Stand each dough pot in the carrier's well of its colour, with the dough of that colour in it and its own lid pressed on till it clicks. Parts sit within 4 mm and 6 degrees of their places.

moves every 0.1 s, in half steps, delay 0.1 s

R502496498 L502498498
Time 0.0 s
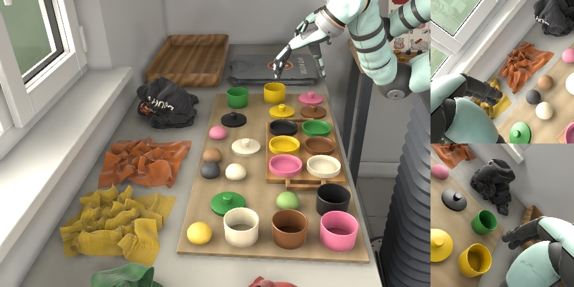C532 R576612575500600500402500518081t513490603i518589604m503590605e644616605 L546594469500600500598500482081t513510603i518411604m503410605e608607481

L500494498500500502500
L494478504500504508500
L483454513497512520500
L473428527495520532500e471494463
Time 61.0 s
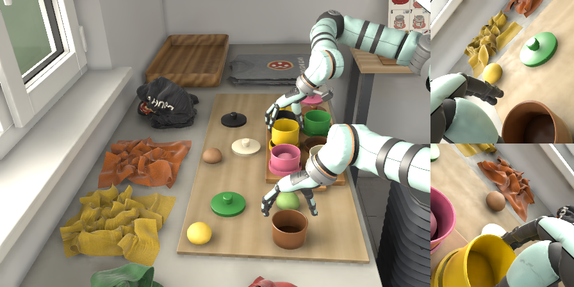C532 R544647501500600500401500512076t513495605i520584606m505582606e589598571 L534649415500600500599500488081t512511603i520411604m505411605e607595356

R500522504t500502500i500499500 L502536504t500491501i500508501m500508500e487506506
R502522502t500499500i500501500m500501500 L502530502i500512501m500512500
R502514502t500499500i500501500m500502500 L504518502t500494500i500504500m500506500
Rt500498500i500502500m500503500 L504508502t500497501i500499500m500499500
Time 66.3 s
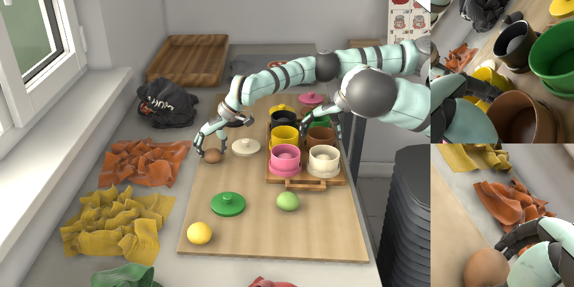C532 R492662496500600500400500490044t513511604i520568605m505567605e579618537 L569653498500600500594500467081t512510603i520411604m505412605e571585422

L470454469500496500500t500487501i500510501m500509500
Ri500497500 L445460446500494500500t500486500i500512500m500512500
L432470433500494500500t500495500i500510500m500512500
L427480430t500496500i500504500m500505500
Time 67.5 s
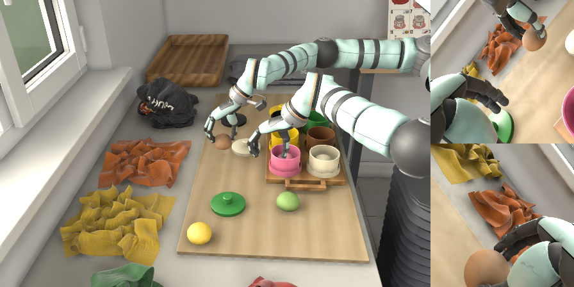C532 R502649496499600500400499494041t513513605i520566605m505565606e579611547 L526641457500600500597500477054t513494604i520427606m505427605e579591384

R599458505500506498500 L427502430500494502500
R601464504500506498500 L427504430500494502500
R601470504500508498500 L427506430498494502500
R603472504500508498500t499508499i500497500m500495499 L428508432498494502500
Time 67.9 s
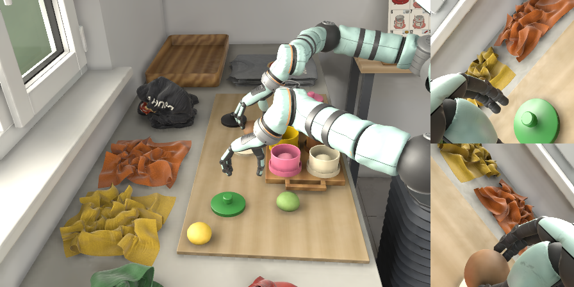C532 R523641496499600500400499499040t513513604i520566605m505565606e583604561 L509642441500600500598500482056t513495604i520426606m505426605e581595379

R605476504500508496500 L428510432500494502500
R605482504502508496500 L428512434500494502500
R605486504502508498500 L432520435
R603490504500508498500 L437526441500496502500
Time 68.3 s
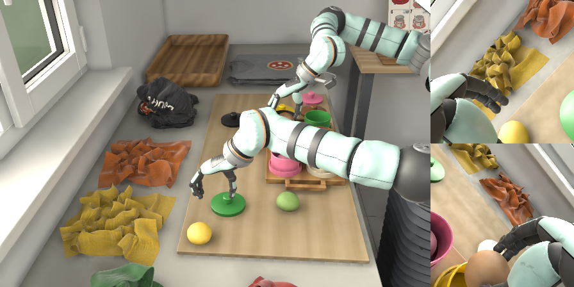C532 R546637497499600500400499505040t512513604i520565605m505565606e588595568 L493646426500600500599500486056t513495604i520426606m505426605e579600380

R601502502500506496500 L457530461500494502500
R593512503500506496500 L478530480
R567520502500506498500 L491516495
R538526502
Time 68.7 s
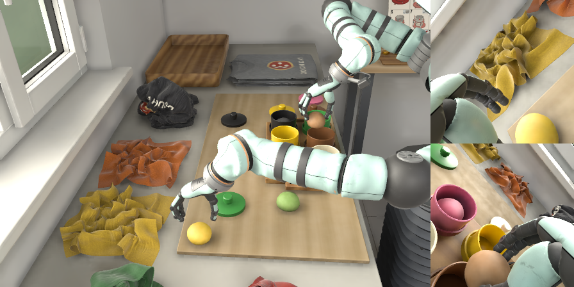C532 R566639498499600499401499510039t512513604i520565605m505565606e592586570 L484653417500600501599500488056t513495604i520426606m505426605e576606384

R516518500502502498500 L502496504498500500500
hold
R502498502
hold
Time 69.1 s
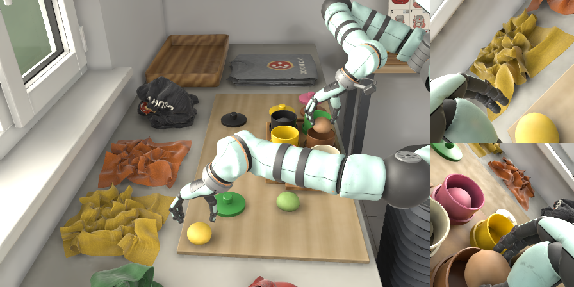C532 R569642498500600500401500512039t512513604i520565605m505565606e592585569 L484653417500600500599500488056t513495604i520426606m505426605e575607384

L504496502
hold
L504496504
R500498502t501508499m500494499
hold
L504496502
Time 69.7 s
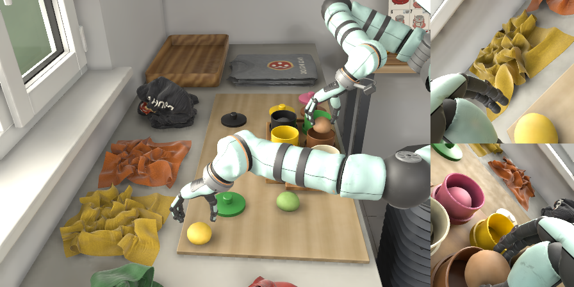C532 R569642498500600500401500512039t512513604i520565605m505565606e592585569 L484653418500600500599500488056t513495604i520426606m505426605e575607384

hold
hold
R502512500 L504514502
R500526500 L504530504e497514506
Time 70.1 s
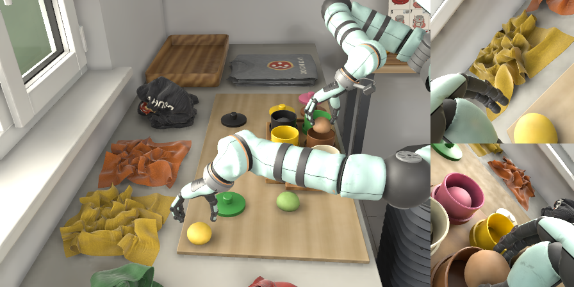C532 R569642498500600500401500512039t513513604i520565605m505564606e592586569 L484653418500600500599500488056t513495604i520426606m505426605e575607384

R500532502 L502536504e495514509
R502528502t500506500m500496499 L502532502t500497500i500502500m500503500
R502518502t500502500i500499500m500499500 L504520502t500491500i500507500m500508500
R502506500t500499500i500501500m500501500 L504506502t500488500i500511500m500512500
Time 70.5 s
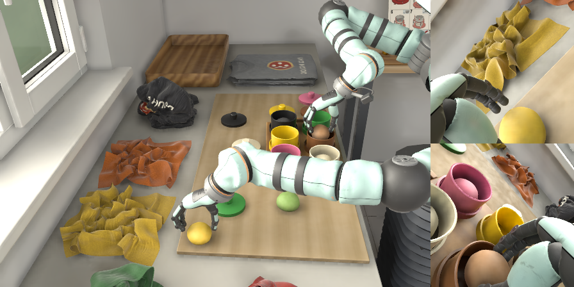C532 R568649498500600500401500512039t513514604i520565605m505564606e590590568 L484661418500600500599500488055t513495604i520427606m505427605e575609384

Rt500499500i500502500m500502500 Lt500490500i500511500m500510500
Rt500498500i500503500m500502500 Lt500498500i500499500m500499500
Rt500497500i500503500m500504500 Lt501494499i499499499m500499499
R502496502t500504500i500497500m500496500
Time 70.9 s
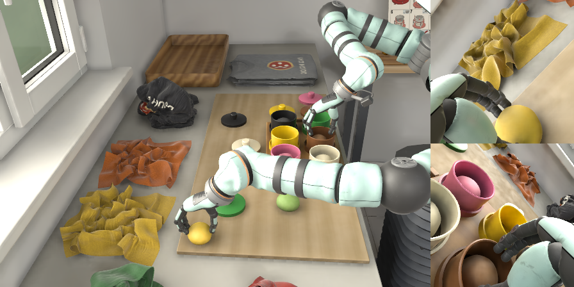C532 R568650498500600500401500512041t513512605i520567605m505566606e589591568 L484662418500600500599500488043t512490605i521433606m505434606e575610384

R502490502t500510500i500491500m500490499 Lt501492499i499504499m500504499
R502484502t500513500i500488500m500487499 Lt500494500
R504486502t500506500i500493500m500494500 Li500505500
Rt500505499m500497499 Li500505500m500505499
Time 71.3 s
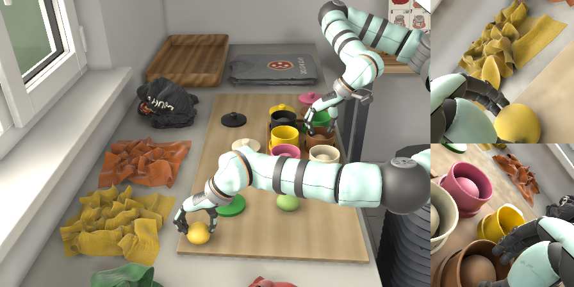C532 R568649498500600500401500512028t513519605i520560606m505559605e590590569 L484662418500600500599500488042t513487604i520432605m505433605e575610384

Rt499501500i500497500m500498500 Lt500494499
Rt499500500i500499500m500499500 Lt500493499
R502498500t500503499i500497499m500498499
Rt500501500i500497500m500498500
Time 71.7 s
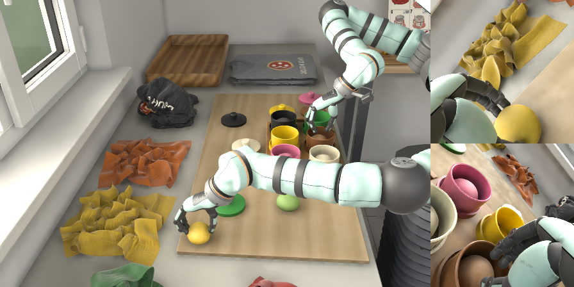C532 R569648498500600500401500512020t513522605i520556605m505555605e590589569 L484662418500600500599500488041t513487605i520433605m505434605e575610384

R502500502t500502500i500498500m500499500
R500512502t500505499i499497500m500498500
R500524504t500501500i500499500m500499500
R500520504t500502500i500498500
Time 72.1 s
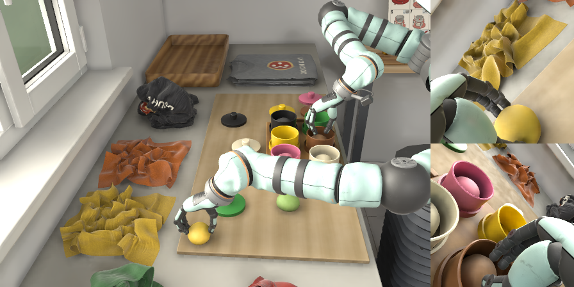C532 R568651498500600500401500512014t513526604i520553605m505553605e590590568 L484662418500600500599500488041t513487604i520433605m505434605e575610384

R502510500t500504499i500497499m500498499
R508504497t500499500i500501500m500500501
R512502497m500501501
Rt500498501m500502502
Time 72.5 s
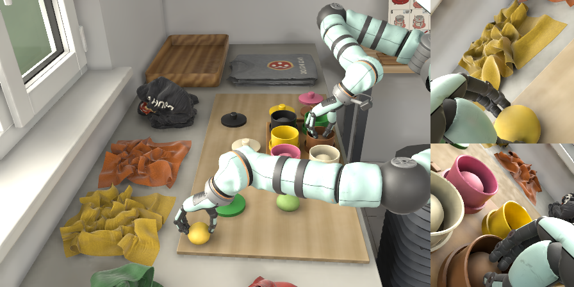C532 R569653498500600500401500512012t513527604i520552605m505552604e589592568 L484662418500600500599500488040t513487604i520433605m505434605e575610384

R506498499t500495501i500504500m500506501
R504484502t500495500i500505500m501508501
R502470502m501509501 Lt499493499m500504500
R502474500t500497500m500503500
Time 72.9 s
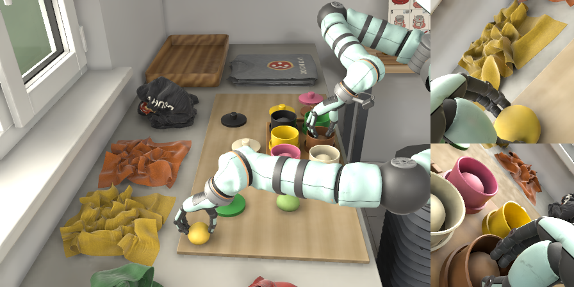C532 R569651498500600500401500512022t513522604i520556605m505558606e589591568 L484662418500600500599500488040t513487604i520434605m505434605e575610384

Rm500499499
hold
hold
R498476504t500496500i500504500m500504500 L507476507
R491456511 L514456517
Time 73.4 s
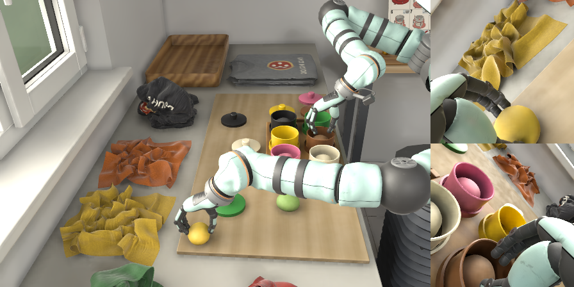C532 R569649498500600500401500512025t513520604i520558605m506558605e590589568 L484662418500600500599500488039t512486604i520434605m505435605e575610384

R470456534 L533448539
R446464555m500501500e525524560 L547450561
R431476566e523540560 L555456576
R426488571e522540552 L558462580
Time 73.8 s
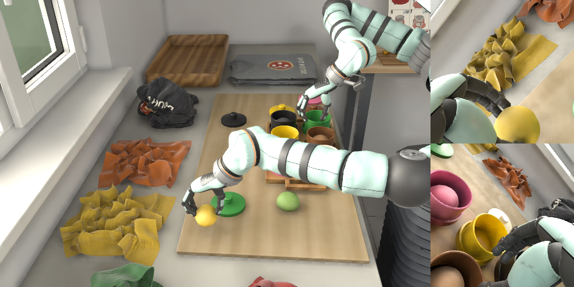C532 R562641504500600500401500512033t512517604i520562605m506562605e595588576 L490653426500600500599500488039t512486604i520434605m505435605e576604383

R425494569 L558468580
R425496567 L560468580
R427500569 L562470579
R427504569 L562472581
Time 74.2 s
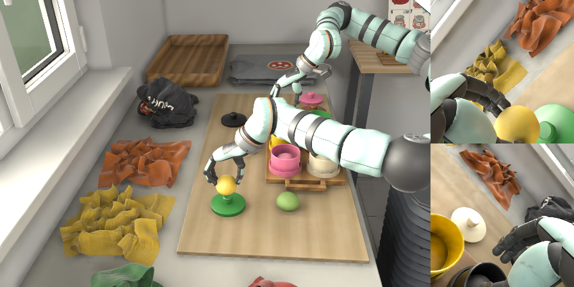C532 R545639520501600500401501512033t512516604i520562605m506562605e599596585 L503646444499600499599501488039t512486604i520434605m505435605e576598385

R427508569 L560476582e488472540
R427512567 L560478582
R427516565 L562480581
R427520563 L562482579t501493499i500503500m500505499
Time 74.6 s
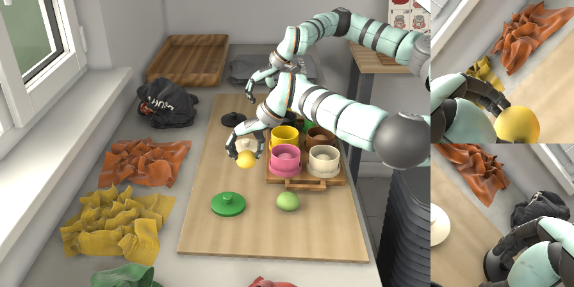C532 R528642535501600500401501512033t512516604i520562605m506562605e601602589 L516641462499600500599500488039t512486604i520434605m505435605e575591392

R432526560 L560484580
R440534553 L560486580
R460536537 L562488581
R480534516 L562492579
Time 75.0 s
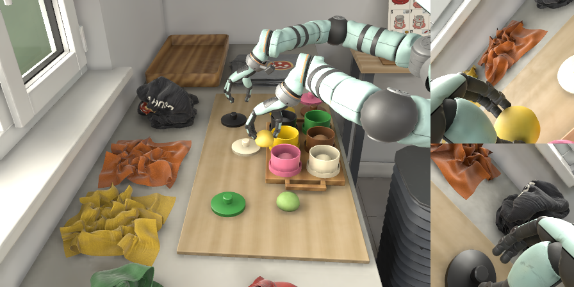C532 R512648549501600500401501512033t512516604i520562605m506562605e598608587 L529638480500600499599500488038t513486604i520435605m505435605e572586405

R494520503 L559500578
L554508570
L540516548
L521522526
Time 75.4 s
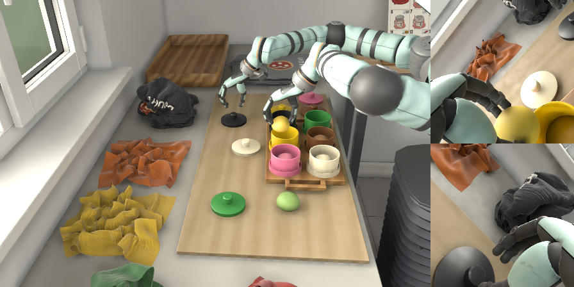C532 R510653552500600500401500512033t512516604i520562605m506562605e598612587 L541639497500600499599500488038t513486604i520435605m505435605e572582421

L509516509
hold
hold
hold
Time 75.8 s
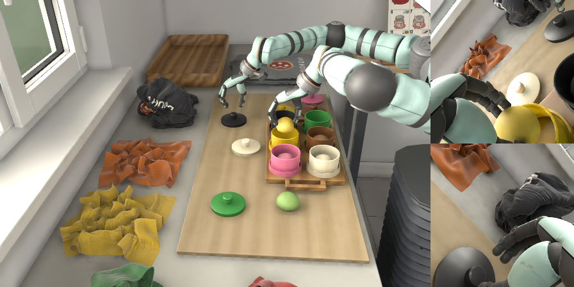C532 R509653552500600500401500512033t512516604i520562605m506562605e598612587 L544643501500600499599500488038t513486604i520435605m505435605e571584425

hold
hold
R502496498 L500498496
R502496496 L499498494
hold
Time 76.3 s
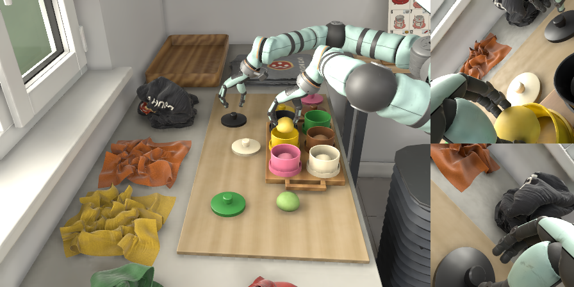C532 R510653552500600500401500512033t512516604i520562605m506562605e598612587 L544643501500600500599500488038t513486604i520435605m505435605e571584424

hold
hold
R502514498 L502508500
R502534498t500503500i500497500m500498500 L500522500
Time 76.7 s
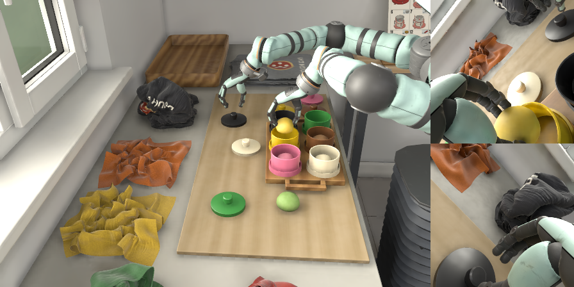C532 R509654551500600500401500512033t512516604i520562605m506562605e598612587 L544643501500600500599500488038t513486604i520435605m505435605e571584424

R502540498t500509500i500492500m500492500 L500528500
R502536498t500512500i500488500m500488500 L502528498t500495500m500504499
R502522498t500502500i500498500m500498500 L504516498t500498500i500501500m500501500
R504508498t501505499i500498499m500499499 L504504498t500501500i500499500m500499500
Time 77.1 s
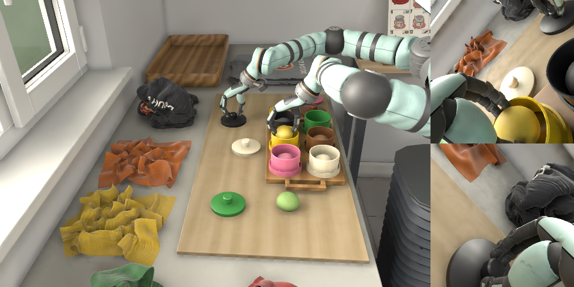C532 R509663551500600500401500512019t512523605i520554606m506555605e597616587 L543650501500600500599500488038t513486604i520435605m505435605e570587425

Rt501510497i499498498m499498498 Lt500501500i500498500m500498500
R502498500i499497499 Lt500502500i500497500m500498500
Ri499496499m500496499 Lt500503500m500497500
Rt501507498m500496499 Lt500497500i500503500m500503500
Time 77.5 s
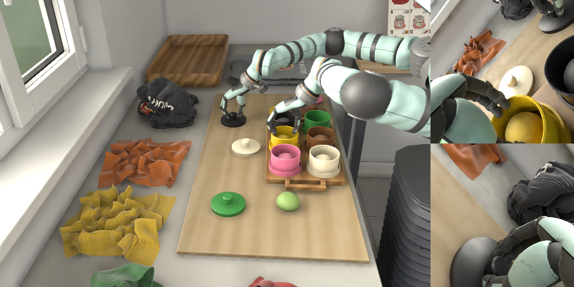C532 R509663551500600500401500512018t513525604i520555605m505556605e597617587 L544650501500600500599500488042t513487604i520433605m505433605e570588425

L502490498t500490500i500510500m500510500
L502484498t500488500i500512500m500512500
L502486498t500492500
Lt500496499i499502499m500502499
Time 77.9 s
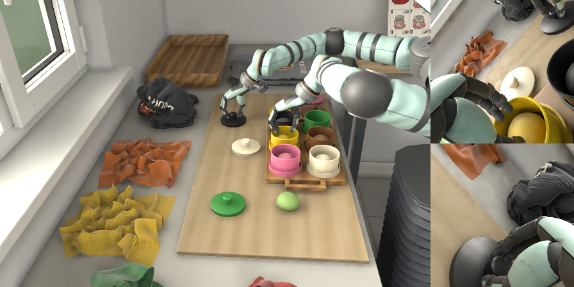C532 R509663551500600500401500512018t513524604i520555605m505556605e597617587 L544649501500600500599500488025t513479605i520442605m505442606e570587425

Lt501500500i500502500m500502500
Lt500501500i500501500m500501500
Lt500497500i500503500m500503500
Lt500499500i500502500
Rt499508498 Lt500498500
L502500498i500501500
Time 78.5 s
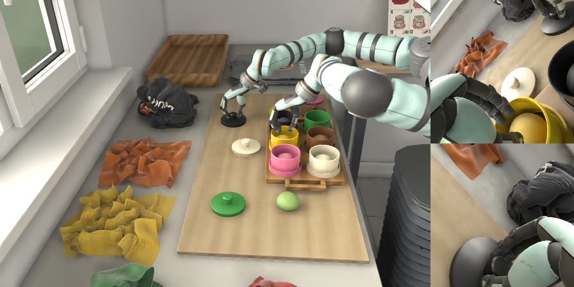C532 R509663551500600500401500512018t513524604i520555605m505555605e597617587 L544648501500600500599500488018t513476604i520446605m505446605e570587425

L502512496t500498500m500501500
L501522492t500494499i499503499m500503499
L499520492t500499500i500501500m500501500
L502512496t500496499i500502499m500502499
